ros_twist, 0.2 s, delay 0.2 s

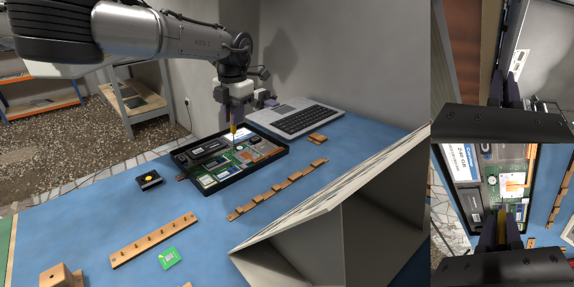R 545 -137 135, 0 0 -100, 84 -55 0, 16. L 639 231 12, 75 -66 0, 0 0 100, 5. Base. Camera 659 -672 406, -26 80 -54, 96 26 -7

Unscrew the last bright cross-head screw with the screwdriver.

right_twist: {linear: {x: -0.002, y: -0.002, z: 0.000}, angular: {x: 0.02, y: -0.02, z: 2.22}}
right_gripper: {position: 0.000}
left_twist: {linear: {x: 0.000, y: 0.000, z: 0.000}, angular: {x: 0.00, y: 0.00, z: 0.00}}
left_gripper: {position: 0.000}
cmd_vel: {linear: {x: 0.000, y: 0.000}, angular: {z: 0.00}}
